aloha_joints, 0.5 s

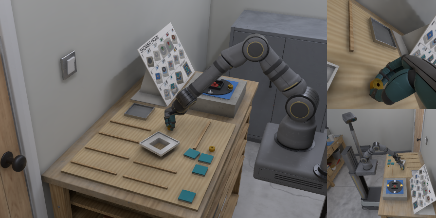R joints 6 40 18 101 -75 40 111, 556 -2 26, 0 0 -100, 71 -70 0, 17, tips 13 24 104, 17 55 105, 3 53 105. Torso joints 584. Base. Camera 91 1360 947, 30 -81 -50, -94 -35 2
[0.107, 0.699, 0.312, 1.762, -1.308, 0.703, 1.931, 0.21, 0.013, 0.024, 0.104, 0.017, 0.055, 0.105, 0.003, 0.053, 0.105, 0.584, 0.000, 0.000, 0.000]

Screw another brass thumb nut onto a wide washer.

[0.152, 0.614, 0.335, 1.800, -1.254, 0.695, 1.840, 0.03, 0.013, 0.035, 0.101, 0.017, 0.048, 0.103, 0.003, 0.049, 0.103, 0.584, 0.000, 0.000, 0.000]
